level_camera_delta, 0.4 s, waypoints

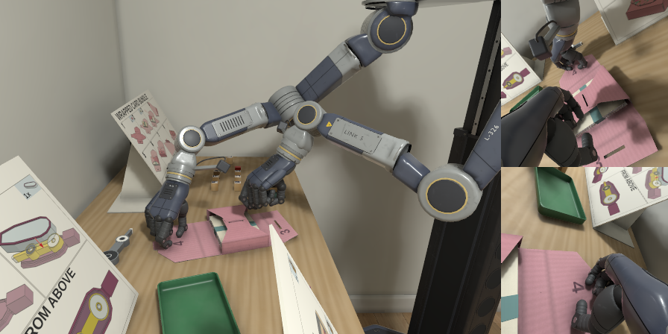R -165 432 659, 0 100 0, -34 0 -94, 14, tips 17 27 107, 17 67 108, 6 43 75, -10 40 67, -22 39 60. L 40 371 714, 6 100 2, 95 -7 32, 14, tips 17 -27 106, 17 -68 108, 6 -44 74, -10 -40 66, -21 -39 59. Base. Camera 430, 1 35 94, 100 -2 0

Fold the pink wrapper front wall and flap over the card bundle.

R503505501501500499501t500500500i500500502m500500500r500501499l501499499 L550535515494499518499t500500500i500500500m500500500r500500500l500500500 B500500500
